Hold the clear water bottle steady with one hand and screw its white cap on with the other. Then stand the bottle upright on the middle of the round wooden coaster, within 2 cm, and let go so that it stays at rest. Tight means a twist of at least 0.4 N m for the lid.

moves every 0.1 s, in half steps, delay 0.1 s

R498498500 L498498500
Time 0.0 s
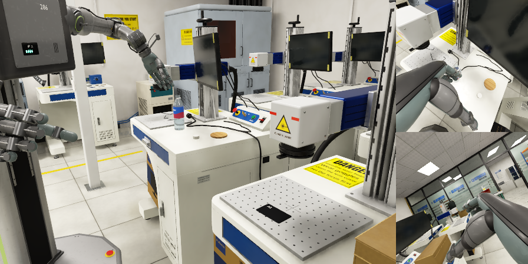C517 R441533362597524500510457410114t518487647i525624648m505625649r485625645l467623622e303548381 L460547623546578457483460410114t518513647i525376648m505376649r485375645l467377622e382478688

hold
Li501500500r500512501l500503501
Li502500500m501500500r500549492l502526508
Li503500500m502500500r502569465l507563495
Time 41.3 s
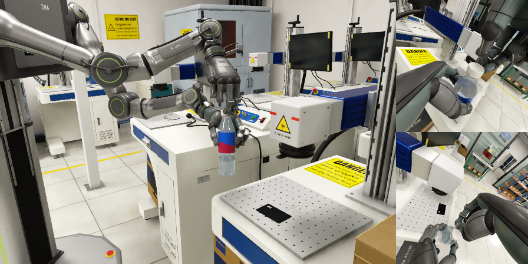C517 R522551466500600500525500403000t530557641i526567647m506555642r488551566l474550560e432518473 L521576467495551414400499505046t519480648i527418648m508415648r488449567l474450561e420561552

R496482499 Lt504466491i499513497
R497472497t493516493i497482494m500496499
R497468497
R496474499t492512495i498485494m500499500 L498496500
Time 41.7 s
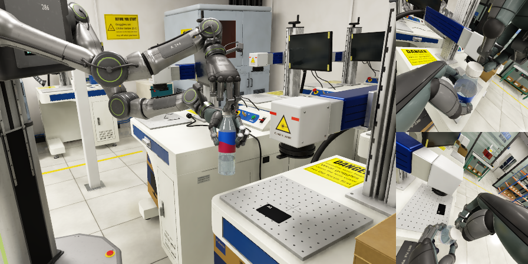C517 R522549466500600500526500403000t530557642i527566649m506553642r488551566l474550560e433517473 L521576467495551414400499505045t520479648i527417648m507415648r488449567l474450561e420561552

Rt492513495i498484494m500500501 Lt501468492i499515496
Rt492513495
Rt489490505i501497500m501509507r500497512l501497511
R496496499t489493505i501495500
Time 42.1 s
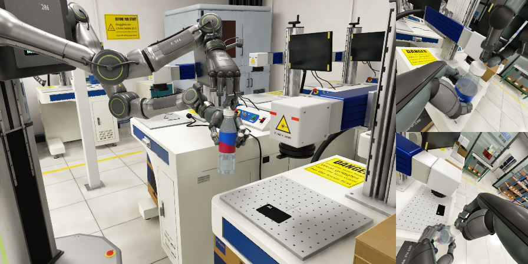C517 R522546466500600500526500403000t529556643i528566650m506552643r488551566l474550560e433516473 L521576467495551414400499505045t521478648i528416649m507415648r488449567l474450561e421560552

Rr500498509
R496498499500498500500t497494501i500504499m500510501 L498496502502500498500t500468492
R496498501500496500500t499491500i500513501m500512500 L499496504505500497500
R497498503500490500500t499489500i500513500m500513500 L499496504507500497500
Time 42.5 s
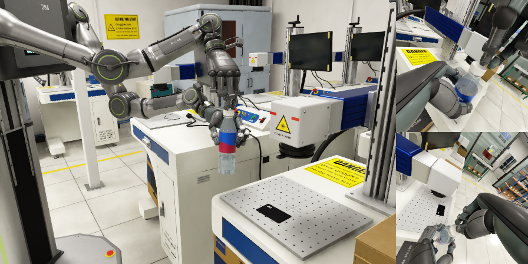C517 R522546466500600500526500403000t519547648i529562650m507562649r488548578l475547571e433516473 L521576467495552415400499505045t520478648i528416649m507414648r488449567l474450561e421560552

R497498505500482500500t500489500i500511500m500511500 L501496506509500496500
R499498506500476500500t500489500i500509499m500511500
R498498508500472500500t500489500i500510500m500511500 L499496504505500497500
R498496508500472498500t500491500i500508500m500508500
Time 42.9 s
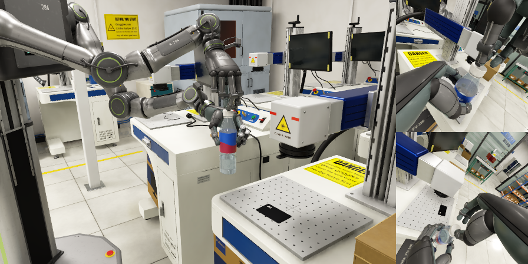C517 R522546467500600500533500406027t518533648i529578649m507579649r488548578l475547571e432518473 L522576468496555417400500505045t519478648i528416649m507414648r488449567l474450561e421560552

R498496508500472498500t500495500
R499498506500476500500
R499496506500480500500
R499500504500486500500
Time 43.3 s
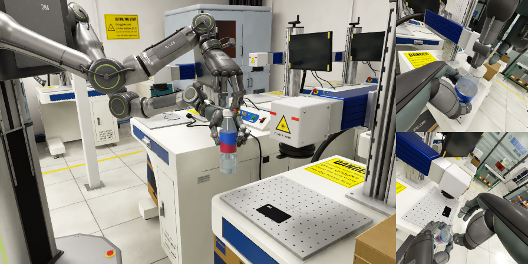C517 R522546468500600500547500412043t518525648i529586649m507586649r488548578l475547571e430522473 L522576468496556417400501505045t519478648i528416649m507414648r488449567l474450561e421560552

R498502502
R496510499 Lt501469492
R496518499
R496524499
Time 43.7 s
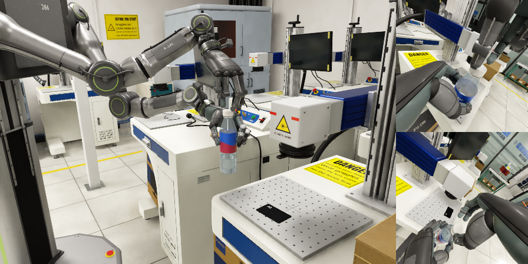C517 R522546469500600500553500415043t518525648i529586649m507587649r488548578l475547571e429523473 L522576468496556417400501505045t518478648i528417649m507414648r488449567l474450561e421560552

R496526499
R496522499
hold
hold
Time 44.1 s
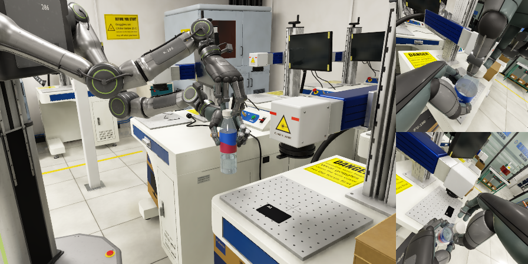C517 R522551469500600500553500415043t518525648i529586649m507587649r488548578l475547571e428525473 L522576468496556417400501505045t518478648i528417648m508414648r488449567l474450561e421560552

hold
hold
R496498501t500503500i500497500m500498500
R494498501t500507500i500494500m500495500
hold
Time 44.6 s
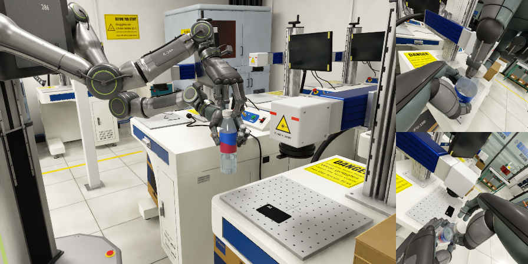C517 R522552469500600500553500415042t518526648i529586649m507586649r488548578l475547571e428526473 L522576468496556417400501505045t518478648i528417648m508414648r488449567l474450561e421560552

Rt500505500i500494500m500495500
Rt500499500i500494500m500495500
Ri500494500m500495500
Rt500499500i500494500m500495500
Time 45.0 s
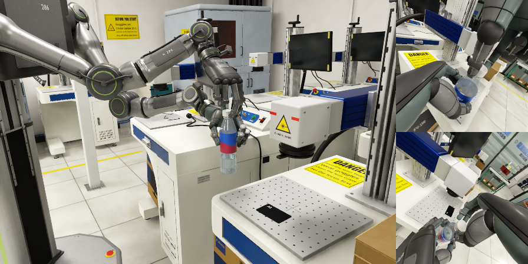C517 R522552469500600500553500415030t518531648i529578649m507579649r488548578l475547571e427526473 L522576468496556417400501505045t518478648i528417649m508414648r488449567l474450561e421560552

Ri500494500m500495500
Ri499494500m501500500
R496498499500502500500t500508499i499496499m500497499
R496498499500514500500t502523494i498492496m499491496r500500497l500500497
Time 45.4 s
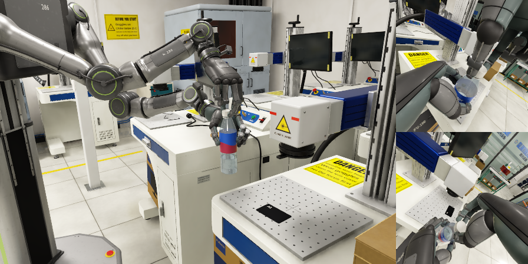C517 R522552469500600500553500415027t518529649i529572650m507575650r488548578l475547571e427526473 L522576468496556417400501505045t517478648i528417648m508414648r488449567l474450561e421560552

R494498499500528500500t503529491i498488495m499488495r500500496l501500497
R494498499500540500500l501500497
R494498499500544500500i498487496m500486495r500500497l501501497
R495496497500534500500r500500497
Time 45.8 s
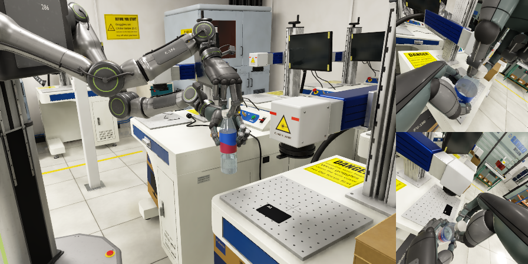C517 R522552469500600500545500411023t517532648i529571649m507575649r488548575l475547568e429523474 L522576468496556417400501505045t517478648i528417648m508414648r488449567l474450561e421560552

Rt505527491i497487495m499484493r500500497l500500497
Rt507531490i497486495m499482492r500501497l500500497
Rt508534488i496485494m498480491r500501497
R496496499t509536487i496484494r500501497l500501497
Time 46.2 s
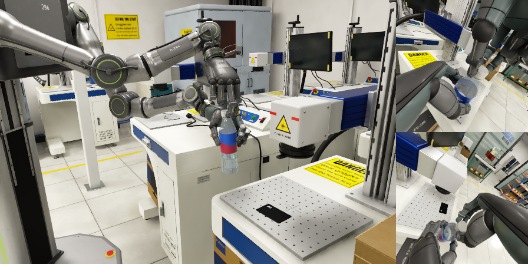C517 R522552469500600500529500404022t514533648i529569649m508576649r488548571l475548564e431519474 L522576468496556417400501505045t515478648i528417648m508413648r488449567l474450561e421560552

Rr500501497
Rt508528491i498488495m500485493r500501499
Rt503510498i499496499m501495498r500500501l500500501 Lt506469493i499514497m499516495
Rt500499500i500501500m501500500
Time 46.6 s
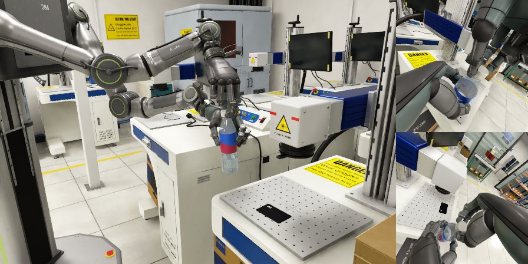C517 R522552469500600500529500404022t514533648i528569649m506576649r489549568l474548562e431518474 L522576468496556417400501505045t515478647i528417648m508413648r488449567l474450561e421560552

Rm500501500l500499501
Rt501500500i500501500
Rt501500500m499501500
Rt501498500i500503500m499502500
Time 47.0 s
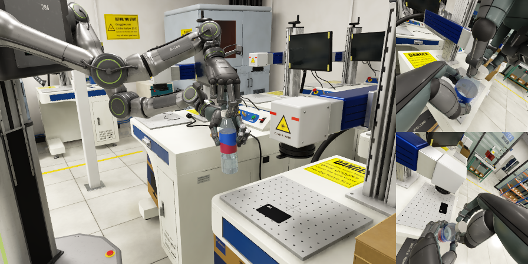C517 R522552469500600500529500404026t513530648i528571649m508578650r489549569l474548563e432518474 L522576468496556417400501505045t516478648i529417649m508413648r488449567l474450561e421560552

Rt502495499i500510499m500506499r500499502l501500502 Lt506468492
Rt503493500i500516499m500508499r500499505l501499504
Rt503496500m501506500
Rt502500500i500505500m500502500r500498503
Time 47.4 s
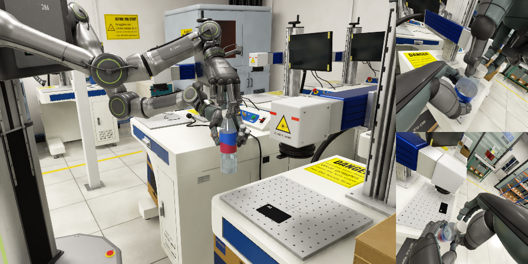C517 R522552469500600500529500404035t515527648i528578649m507582649r489548571l474547564e432518474 L522576468496556417400501505045t518478648i529417649m508414648r488449567l474450561e421560552

Ri500500501r500500502l500500502
R496498499500494498500r500500503l500500502
R496498501500468498500l500500502
R494498501500438500500r499500502l500500502
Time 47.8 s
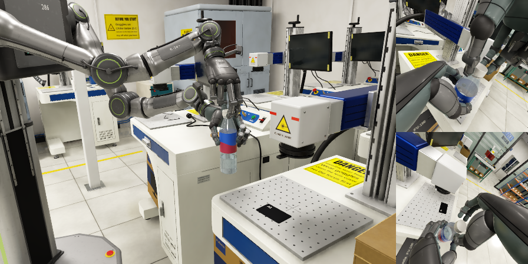C517 R522552469500600500529500404043t517525648i529586649m507586649r489547576l475547568e431519474 L522576468496556417400501505045t519478648i529417649m508414648r488449567l474450561e421560552

R492498498500414500500r499501502l500500502
R493498496498398500500
R493498494498390498500
R495498495500382498500
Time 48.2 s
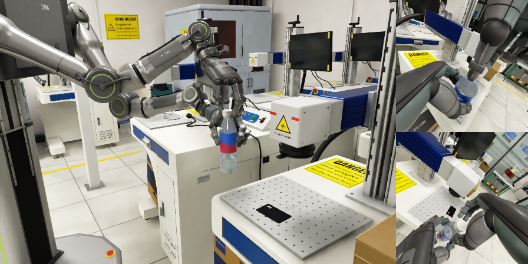C517 R521552469499600501558501419043t517525648i529586649m507586649r488548578l474546570e425530472 L522576468496556417400501505045t519478648i529417649m508414648r488449567l474450561e421560552

R497496495500392498500
R497496497500424498500
hold
hold
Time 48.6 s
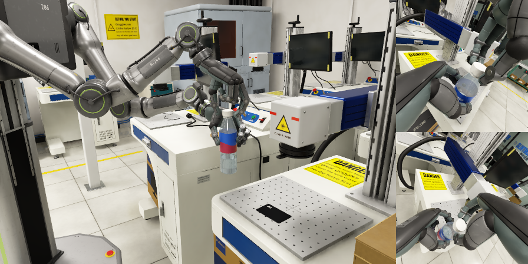C517 R521552468499600500596500471043t517525648i529586649m507586649r488548579l474547571e421537464 L522576468496556417400501505045t519478648i529417649m508414648r488449567l474450561e421560552

hold
hold
hold
R500498498t501502501i500497500m500497500
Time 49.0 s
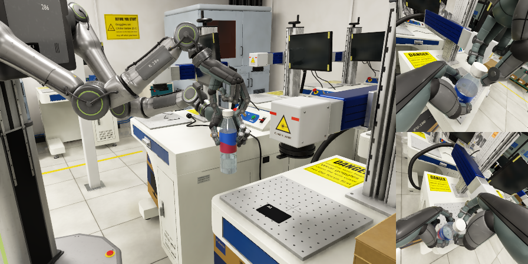C517 R521552468500600500597500477043t517525648i529586649m507586649r488548579l474547571e421538463 L522576468496556417400501505045t519478648i529417649m508414648r488449567l474450561e421560552

R503498497t501504501i500494500m500495500
Rt500504500
Rt500506500i500494500m501495500
Rt500505500i500494500m501495500 Lt502468492m499515495
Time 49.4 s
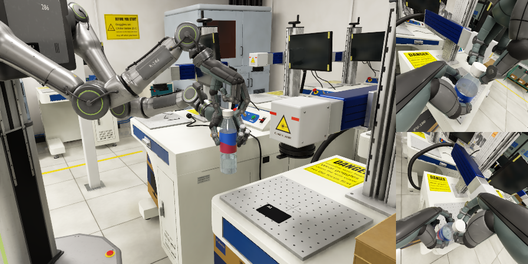C517 R521552468500600500597500477036t518528648i529582649m507582649r488548579l474547571e421538462 L522576468496556417400501505045t519478648i529417649m508414648r488449567l474450561e421560552

Rt500500499i500494500m500495500
Rt500499500i500497500m500495500
Ri499500500m500495500
Rm500495500
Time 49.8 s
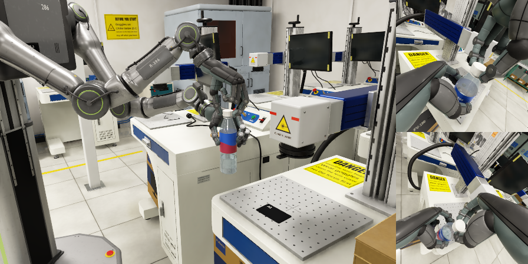C517 R522552468500600500597500477028t518529648i529576650m508575649r488548579l474547571e421538462 L522576468496556417400501505045t518478648i529416649m507414648r488449567l474450561e421560552

R496498499500502500500t500503500i500498500m500499500
R496498499500516500500t501513497i499492498m500496498r500500498l501500499
R496498501500532500500t502520495i499490497m499493496r500500496l501501497
R498498502500544500500t502522494i498489497m499491496
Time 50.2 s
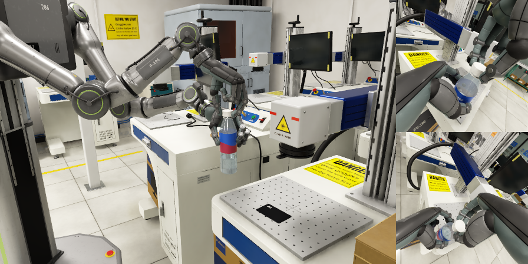C517 R522552468500600500597500476027t518529649i528575650m508573650r488548579l474547571e421538462 L522576468496556417400501505045t518478648i529416649m507414648r488449567l474450561e421560552

R498496502500550500500t503524493i498488496m499490495r500500496l501501497
R498496500498552500500t506527491i498486495m499488494r500500497l501501497
R498496502498552500500t508531490i498485495m499486494r500500497
R498498500498552500500t511534488i497484494m499484493r500501497l500500497
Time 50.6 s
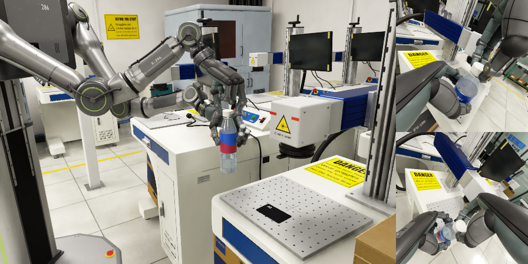C517 R522552468500600501588500452023t512532647i528573649m507573649r488548573l475548566e422536467 L522576468496556417400501505045t517478648i529416649m507413649r488449567l474450561e421560552

R496498499500550500500t513535487i497484494m500483492r500501497l500500497
R496496499500538500500t515536487r500501497
Rr500501497l500501498
Rt517535487m498481491l500501498
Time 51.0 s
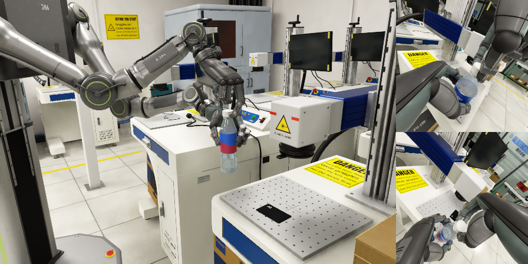C517 R522552468500600500574500433022t510533647i529571649m508573649r488549570l475548563e424532471 L522576468496556417400501506045t516478648i529416649m507413649r488449567l474450561e421560552

Lt505469493i498516496
Rt519535487i496485494r499502499l500501499
hold
Rt520536487r500502499
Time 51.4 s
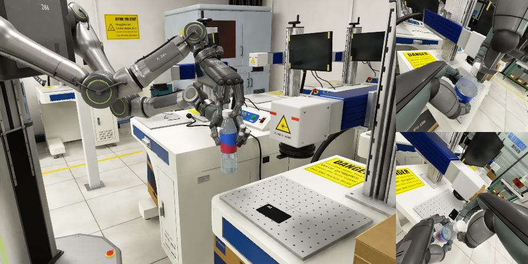C517 R522552468500600500570500428021t509533647i530571649m508574649r488550567l474550561e424532471 L522576468495556417400500506045t516477648i529416649m507413649r488449567l474450561e422560552

Lt506470493
Rt521536486
hold
Rt522536486i495484494
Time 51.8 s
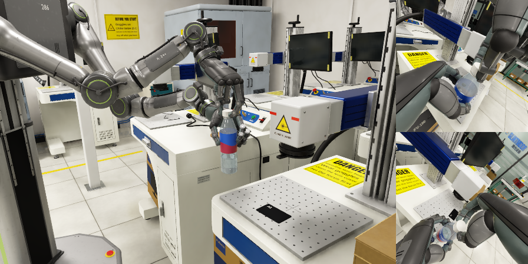C517 R522552468500600500570500428022t510533647i530571649m508574649r488552567l474550560e424532471 L522576468495556417400500506045t516477648i529416649m507413649r488449567l474450561e422560552

hold
Rt523537485
Lt507470493
hold
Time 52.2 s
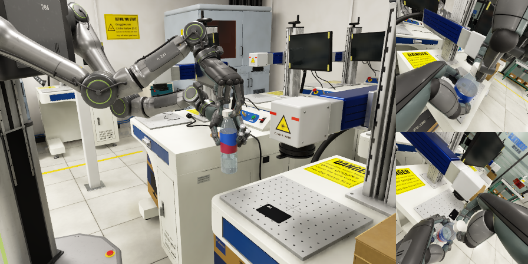C517 R522552468500600500570500429022t511533647i528572649m508574649r488552567l474550560e424532471 L522576468495556417400500507045t516477647i529416649m508412649r488449567l474450561e422560552

hold
R497496497500514500500
R497496497500526500500
R496496499500534500500 Lt508470493i497517495m499517494
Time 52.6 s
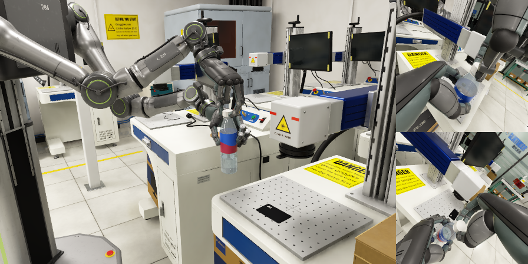C517 R522552468500600500570500428022t512533647i528572649m508574649r488552567l474550560e424532471 L522576468495556417400500507045t516477647i529416649m508412649r488449567l474450561e422560552

R498496500500536500500
R496496499500528500500
Ri496482493m498480490
hold
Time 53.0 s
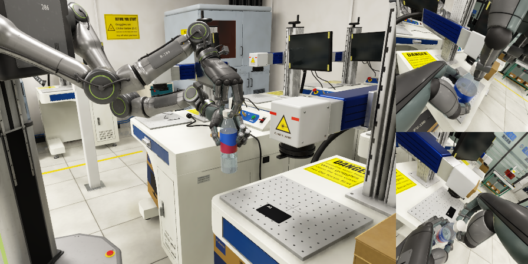C517 R522552468500600500558500418022t512533647i528572649m508574649r488552567l474550560e426528472 L522576468495556417400501507045t516477647i528416649m508412649r488449567l474450561e422560552

Lt510470493
hold
hold
R496496499500490500500t513519495i498490497m500491496
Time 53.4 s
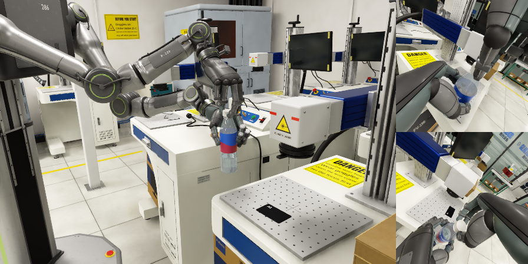C517 R522552467501600500556500417022t512533647i528572649m506573649r488552567l474550560e426528472 L522576468494556417400501507045t516477647i528416649m508412649r488449567l474450561e422560552

R496496499498474500500t500499500i500499500m500499500
R496496499498460500500i500501500m500501500
R496494499500456500500
R496480499500464500500t502500500i499501500m500500499
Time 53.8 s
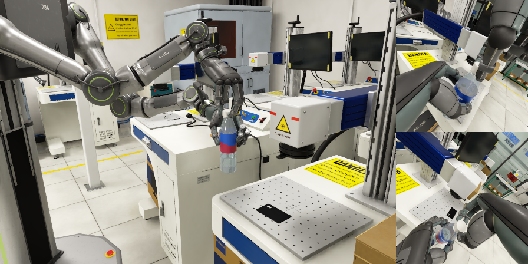C517 R522551468501600500565500424025t510531647i529573649m506575649r488552567l474550560e425530472 L522576468495556417400501506045t520478648i528417649m507414648r488449567l474450561e421560552

R493460496500474498500t501499500i499501499m500500499 Lt504467492i498515496m500513496
R482442482500482490500t501495500i499504499m500504499r500500501
R465434463500486482500t504494500i499509499m501508500r500500504l500499502
R446444441501490469500t505493500i500512500m501511500r500497507l501497506 Lt501468492i499515496
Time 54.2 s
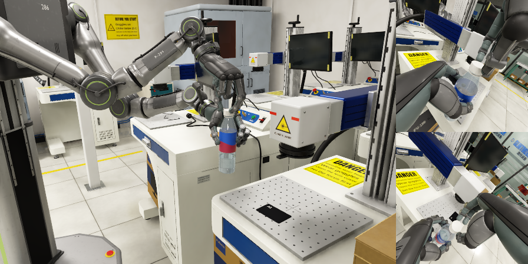C517 R521547467502600500577499436029t511530647i528576649m506576648r488552567l474550560e424533469 L522576468496556417400501505045t522479648i527417649m507415648r488449567l474450561e421560552

R433456424502494462500t504492501i500511501m501511501r500495506l501496506 L496494501500498500500
R425470414502498455500t502491501i500510501m501511501r500498506l501498505 L494496519500494500500
R424476411502500455500t502490500i500510500m500511500r500500505l500500504 L490500543500488500500
R423478413502502455500t501490500i500510500m500511500r500500503l500501503 L487502577500482500500t500468492
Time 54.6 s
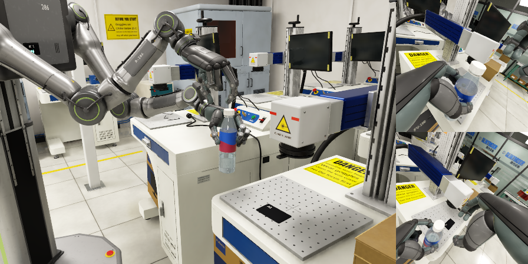C517 R515540458517598501579487440050t516521648i528590649m507589649r488548574l474546566e415545466 L522576469497556417400501505045t521478648i528417649m507415648r488449567l474450561e420561552

R428480418501502457500i500508500m500508500r500500502l500500502 L483504605500476500500
R438484431502500464500i500504500 L478506624500470500500
R451488444500500471500l501500501 L476506634500468500500
R467492466500500482500 L477506640500466500500
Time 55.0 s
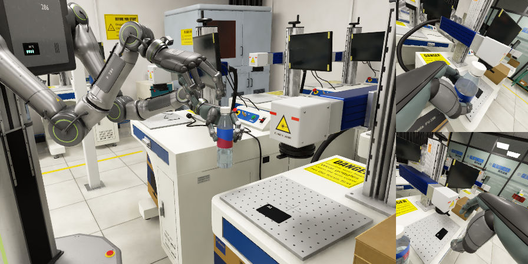C517 R503536443543590502572467439074t517510648i528602650m507602649r488548578l474546570e401558460 L520577483507556418400501492045t520478648i528417649m507415648r488449567l474450561e413567558

R484494482 L478506643500466500500
L478508643500466500500
L478508643500464500500
L476508642500464500500t500468492
